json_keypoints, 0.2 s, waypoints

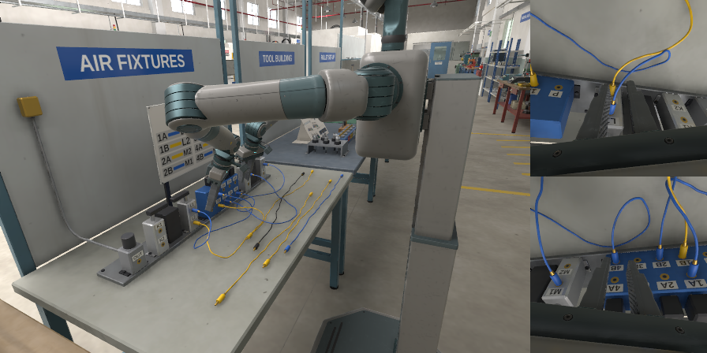R 649 -81 962, 35 -9 -93, 28 96 1, 26. L 624 208 959, 33 11 -94, -34 94 -1, 26. Base. Camera -47 1017 1448, 44 -83 -35, -89 -45 -5
{"right": {"points": [606.8, -69.9, 1073.8, 642.3, -102.8, 961.6, 655.1, -59.0, 962.1]}, "left": {"points": [584.3, 194.7, 1071.0, 616.4, 229.5, 958.4, 632.0, 186.6, 958.8]}, "base": [0.0, 0.0, 0.000]}

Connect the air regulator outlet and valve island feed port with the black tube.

{"right": {"points": [596.4, -130.3, 1073.3, 624.8, -168.7, 960.9, 644.3, -127.4, 960.9]}, "left": {"points": [558.6, 186.6, 1070.0, 583.7, 226.7, 957.4, 606.8, 187.3, 957.8]}, "base": [-0.1, 0.0, 0.000]}
